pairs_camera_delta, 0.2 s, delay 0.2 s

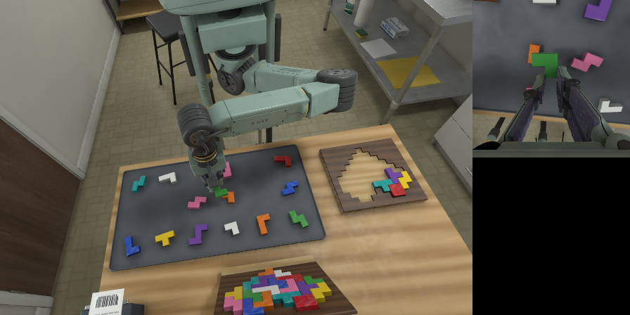R -61 70 713, 9 55 83, -96 26 -7, 16. Base. Camera 704, -10 -55 -83

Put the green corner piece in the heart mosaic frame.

position x=+141 y=-24 z=+1 rotation rx=+0.6 ry=+1.6 rz=+1.7 grip=-7 | base forward=+0 left=+0 turn_left=+0.0
